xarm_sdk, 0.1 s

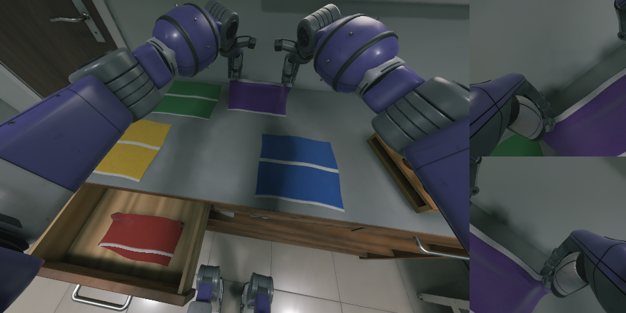R 748 -99 898, 1 0 -100, 100 2 1, 0, tips 14 48 121, 21 59 126, 3 56 124, -12 53 122. L 755 86 899, 1 0 -100, -100 10 -1, 0, tips 17 -47 121, 22 -60 126, 4 -56 124, -13 -54 121. Base. Head 8 56. Camera 177 10 1227, 55 8 -83, 14 -99 0
right.set_servo_cartesian([747.9, -98.8, 898.0, 179.6, -0.1, 91.3])
right.set_gripper_position(0)
right.move_thumb(14.4, 48.0, 120.8)
right.move_index(20.5, 59.3, 125.7)
right.move_middle(3.5, 56.3, 124.1)
right.move_ring(-12.5, 52.7, 122.1)
left.set_servo_cartesian([755.0, 86.0, 899.4, -179.4, -0.1, -95.5])
left.set_gripper_position(0)
left.move_thumb(17.3, -46.7, 121.0)
left.move_index(21.7, -59.9, 125.7)
left.move_middle(4.2, -55.9, 123.9)
left.move_ring(-12.6, -53.6, 121.3)
base.move(0.0, 0.0, 0.0)
head.move(8.0, 56.0)

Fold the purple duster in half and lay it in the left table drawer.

right.set_servo_cartesian([739.4, -99.0, 918.2, 179.6, 0.0, 91.3])
right.move_thumb(18.5, 68.3, 109.7)
right.move_index(19.8, 39.8, 117.3)
right.move_middle(4.2, 49.3, 121.0)
right.move_ring(-12.5, 52.9, 122.1)
left.set_servo_cartesian([745.9, 86.2, 919.4, -179.5, -0.1, -95.5])
left.move_thumb(19.2, -67.7, 109.8)
left.move_index(19.8, -40.6, 117.8)
left.move_middle(4.8, -50.2, 120.9)
left.move_ring(-12.6, -53.9, 121.3)
base.move(-0.1, 0.1, 0.0)
head.move(8.0, 55.9)
